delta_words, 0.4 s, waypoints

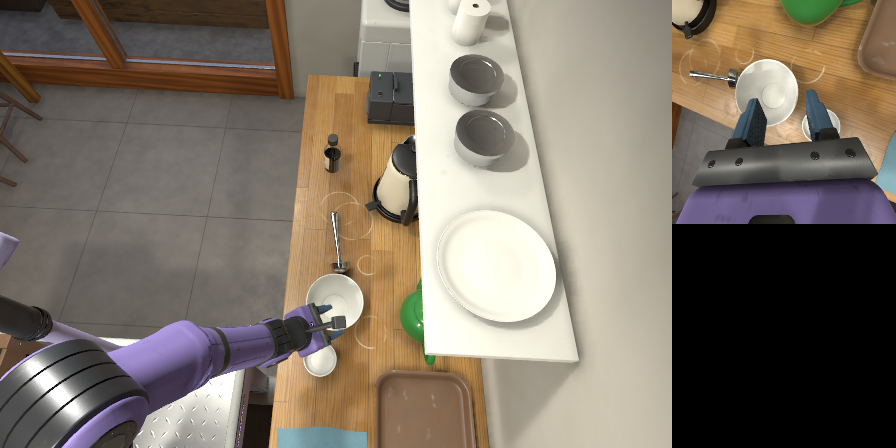R 2 935 207, 59 72 36, 41 12 -90, 50. Camera 1116, 2 90 44, 100 -2 0

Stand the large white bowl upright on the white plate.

R right 14 down 36 tipnear 1
